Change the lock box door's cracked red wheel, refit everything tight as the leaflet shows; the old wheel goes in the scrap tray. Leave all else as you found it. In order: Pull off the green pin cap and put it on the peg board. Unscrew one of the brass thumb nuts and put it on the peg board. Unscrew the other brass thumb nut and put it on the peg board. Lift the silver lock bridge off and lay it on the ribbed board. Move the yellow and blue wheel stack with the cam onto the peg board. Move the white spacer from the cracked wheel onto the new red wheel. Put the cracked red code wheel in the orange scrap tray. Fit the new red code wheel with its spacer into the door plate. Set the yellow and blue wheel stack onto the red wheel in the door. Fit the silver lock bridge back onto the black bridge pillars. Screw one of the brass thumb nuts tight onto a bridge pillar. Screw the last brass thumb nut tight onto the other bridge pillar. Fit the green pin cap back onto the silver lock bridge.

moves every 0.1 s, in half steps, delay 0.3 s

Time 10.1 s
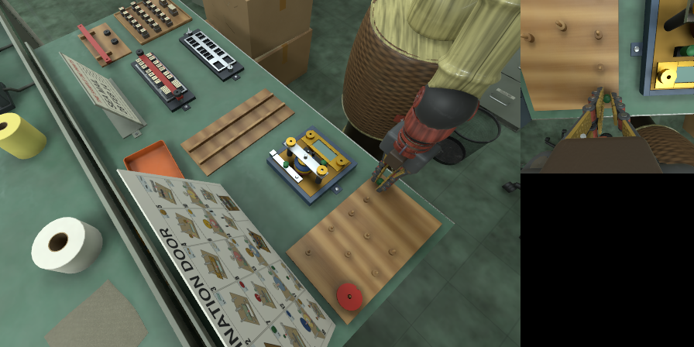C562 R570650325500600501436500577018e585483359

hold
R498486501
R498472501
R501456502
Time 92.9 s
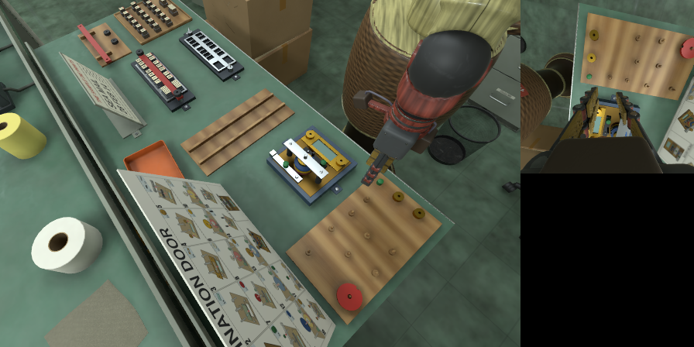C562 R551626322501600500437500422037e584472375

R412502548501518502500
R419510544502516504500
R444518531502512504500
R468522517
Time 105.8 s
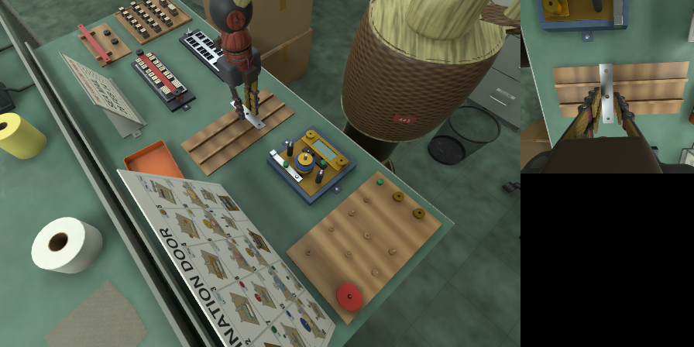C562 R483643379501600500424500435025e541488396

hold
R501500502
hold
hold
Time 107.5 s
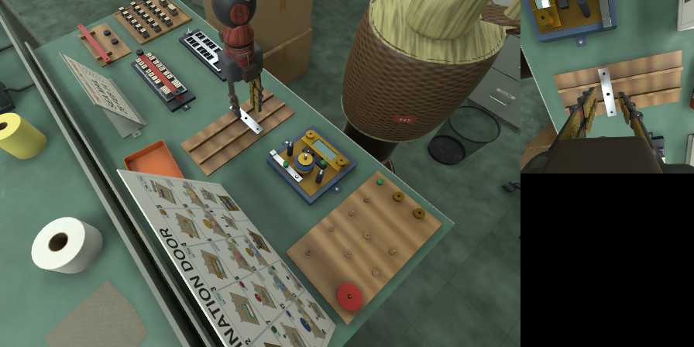C562 R486635376499600501412500453053e548482395

R535478465500536500500
R537482464499536498500
R537484464499536498500
R537486464500536500500
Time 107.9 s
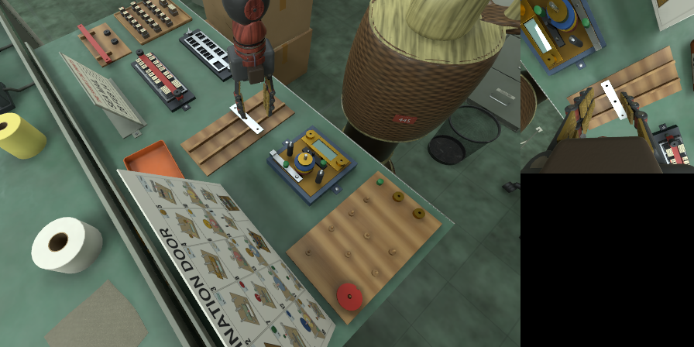C562 R493630368499600501402499479055e554478393

R536486462500536500500
R536488462499536498500
R537488464497536499500
R537490464498536501500
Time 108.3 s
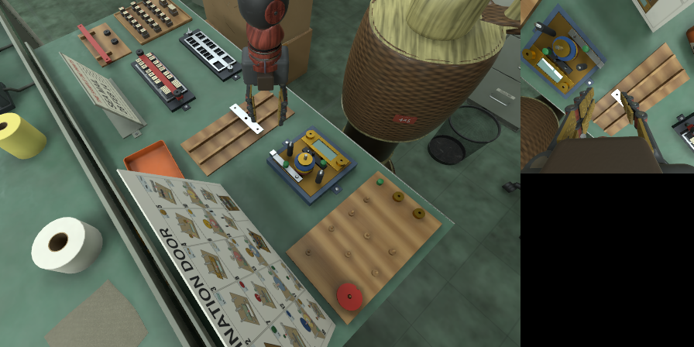C562 R501627360499600501400499507055e559476389

R538490461500536500500
R538492461499536498500
R536494462499536498500
R537498464499536498500
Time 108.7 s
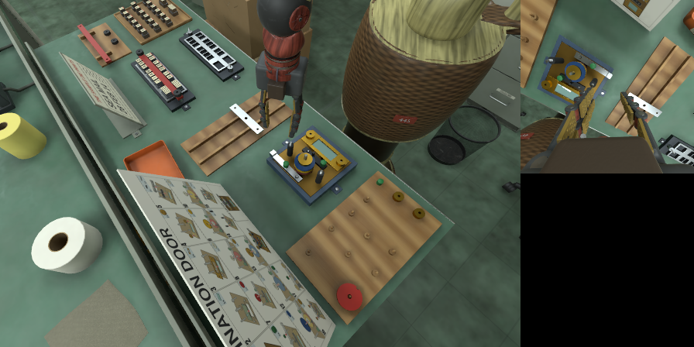C562 R508626351499600501406499534055e564474386

R537500464500536500500
R535508465498536501500
R532516467498534501500
R524524478499526498500
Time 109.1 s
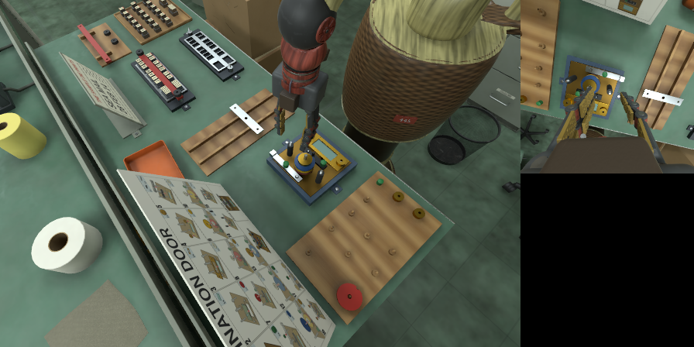C562 R516626342500600501419499558055e568474382

R512528489499518498500
R504520498
R503508501498502501500
R504500503
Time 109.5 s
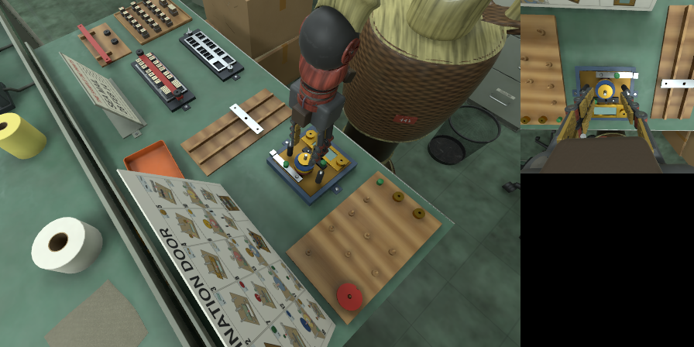C562 R522630336500600501434499575055e567477377

R504498503
hold
hold
R501514502
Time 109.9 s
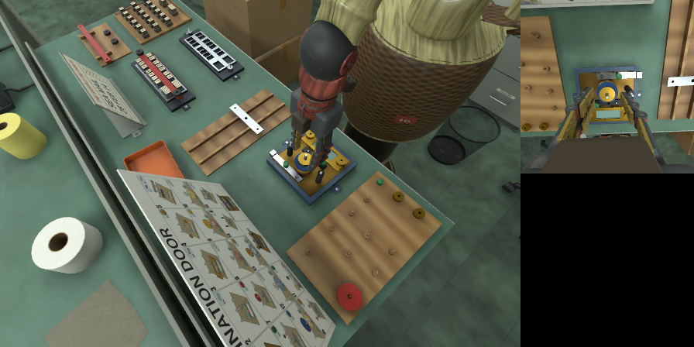C562 R522633336500600500436500577055e567478377

R501530502
R503536501
R502530499
R504520503
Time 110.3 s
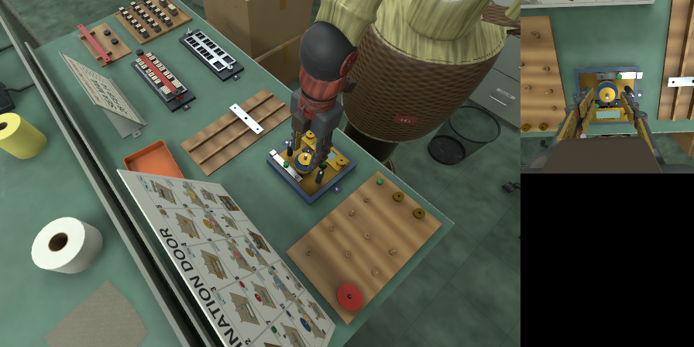C562 R522634336500600500436500577055e566478376

R504506503
hold
hold
R501498502500500500460
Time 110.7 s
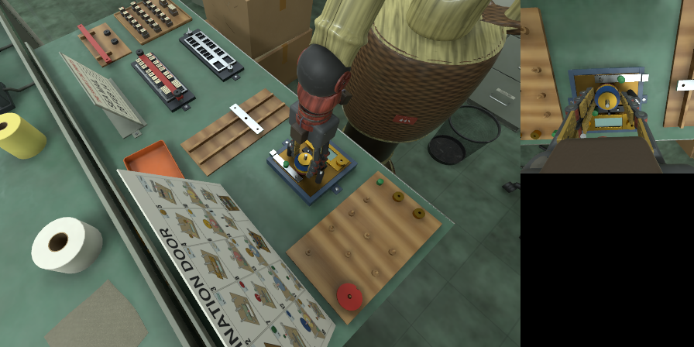C562 R522642336500600500436500577055e563483373

R501498502500500500460
R503498501500500500460
hold
R504496503500500500460
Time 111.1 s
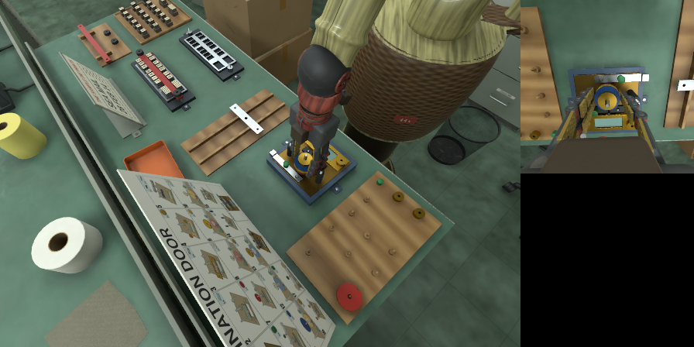C562 R522642336500600500436500577055e562483373

R504496503500500500490
R503496501500500500490
R503496501500500500490
hold
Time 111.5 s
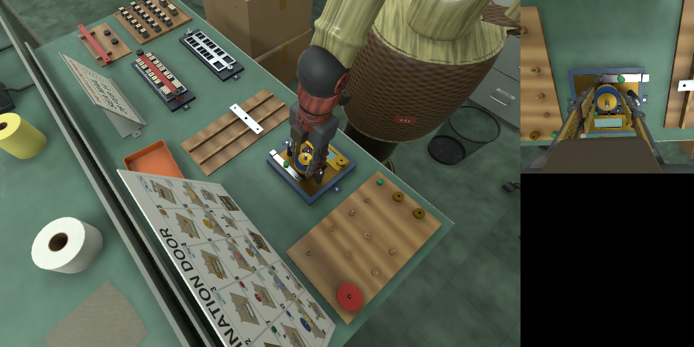C562 R522642336500600500436500577050e563483373

hold
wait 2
R503482501
R503466501
R504452503
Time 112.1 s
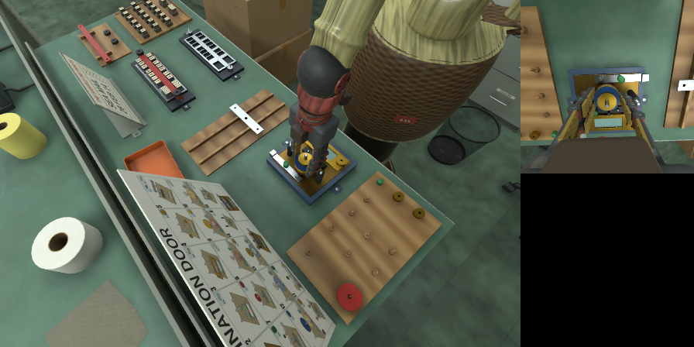C562 R522642336500600501436499577049e563483373

R504444503
R503442501
R506444499
R522454486
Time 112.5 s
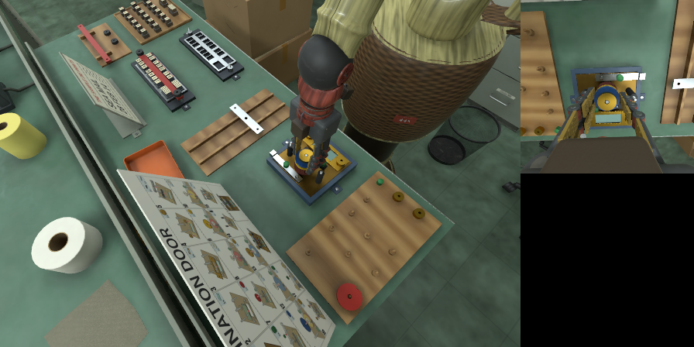C562 R522635336500600500436500577049e567478377

R542466468
R561484453
R574498444
R579508441
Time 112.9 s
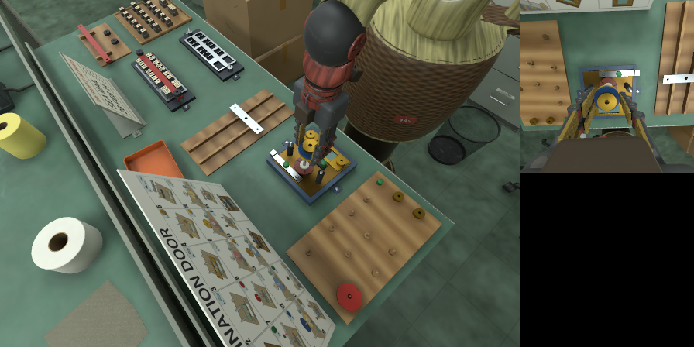C562 R524625335500600500436500577049e571474379

R579512441
R577516442
R576518443
R576520443
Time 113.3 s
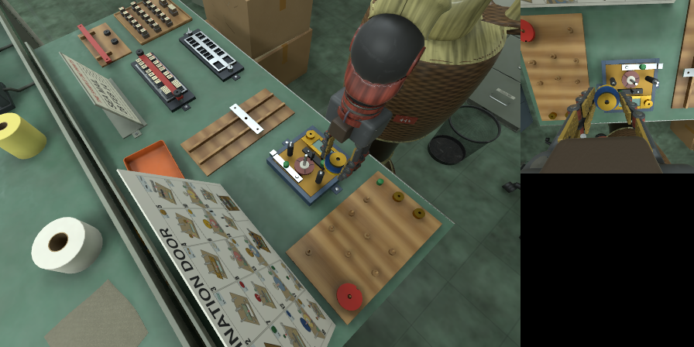C562 R539624323499600501436499577049e578473374

R577526444
R573534446
R565542448
R551556460
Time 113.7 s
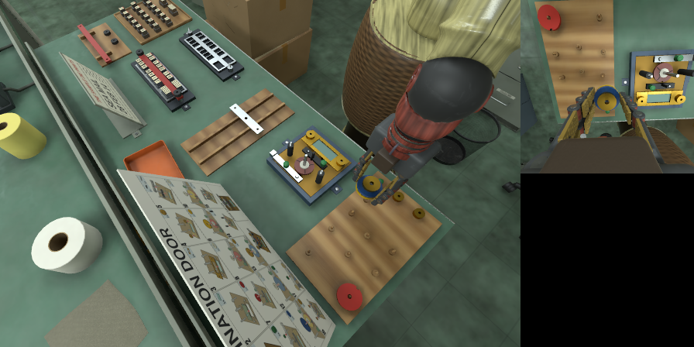C562 R558630309499600501436499577049e586477363

R535566476
R515558490
R502540499
R497520504
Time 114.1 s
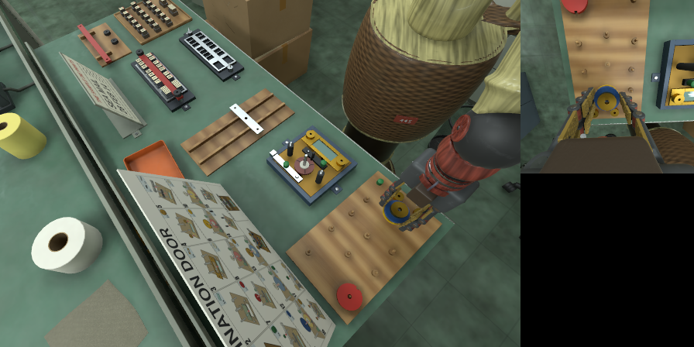C562 R570639299499600501436499577049e590483355

R498508505498500501511
R499502503
R501500502500500500500
R498498501
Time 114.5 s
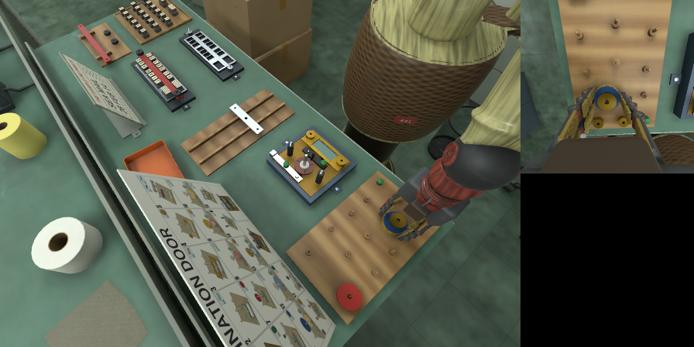C562 R572649298500600500436500577049e589489349

hold
hold
hold
hold
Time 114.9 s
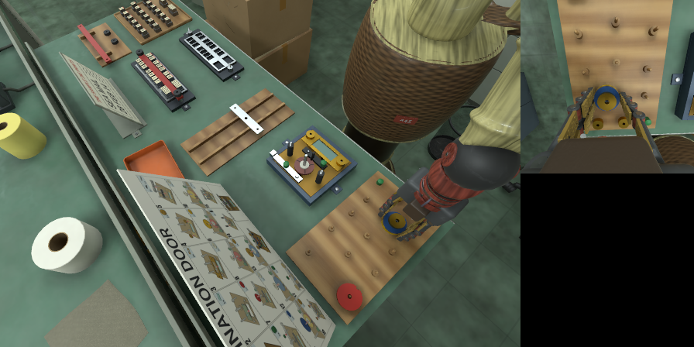C562 R572650298499600500436499577055e589490348

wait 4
R497498504
hold
hold
hold
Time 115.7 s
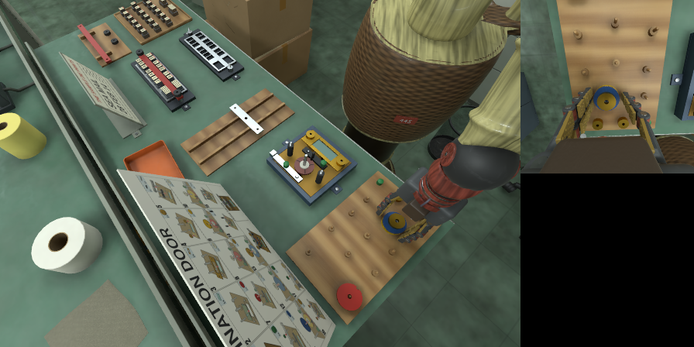C562 R572650298500600500436499577060e589490348

R499484503
R499470503
R500458500
R499454503500500500473
R488444511500504500500
